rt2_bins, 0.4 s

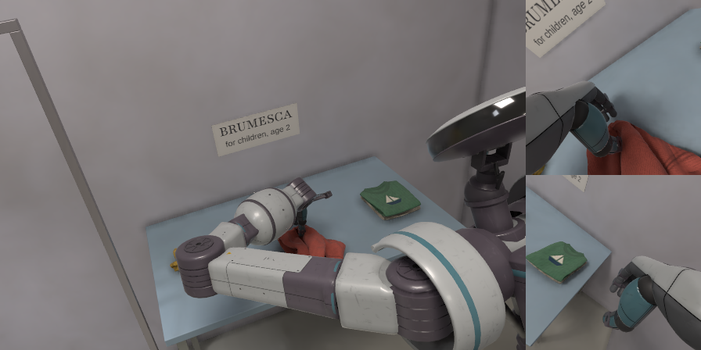R 590 -513 208, 1 -1 -100, 100 0 1, 46, tips 21 25 153, 30 91 155, 6 91 154. L 778 107 49, -1 1 -100, -100 9 1, 47, tips 22 -25 153, 30 -92 155, 6 -92 154. Base. Camera -309 608 1030, 80 -29 -53, -42 -90 -13

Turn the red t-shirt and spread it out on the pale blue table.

0 128 128 128 128 128 128 155 128 128 128 128 128 128 128 128 128 128 128 129 128 128 128 156 128 128 128 128 128 128 128 128 128 128 128 128
